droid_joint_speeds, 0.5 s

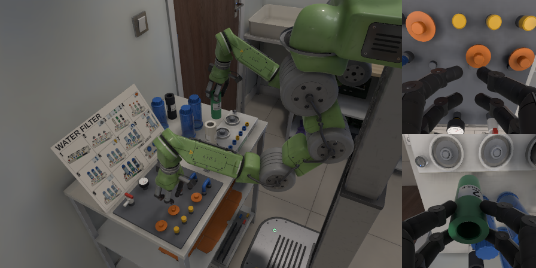R joints -8 -25 73 73 124 139 45, 488 -149 188, 20 -1 -98, 1 100 -1, 25, tips 19 -21 146, 18 20 146, -18 21 146, -18 -21 146. L joints 20 -27 53 83 48 -127 -65, 430 311 83, 14 0 -99, 1 100 0, 15, tips 18 16 147, 18 -15 147, -18 -15 146, -18 16 146. Torso joints 786. Base. Camera -12 793 912, 40 -64 -66, -87 -49 -5

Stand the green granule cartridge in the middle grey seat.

[-0.34, -0.27, -0.01, 0.28, -0.12, 0.08, 0.25, 0.91, 0.000, 0.000, 0.000, 0.000, 0.000, 0.000, 0.000, 0.000, 0.000, 0.000, 0.000, 0.000, 0.00, 0.00, 0.00, 0.00, 0.00, 0.00, 0.00, 0.88, 0.000, 0.000, 0.000, 0.000, 0.000, 0.000, 0.000, 0.000, 0.000, 0.000, 0.000, 0.000, 0.000, 0.000, 0.000, 0.000]
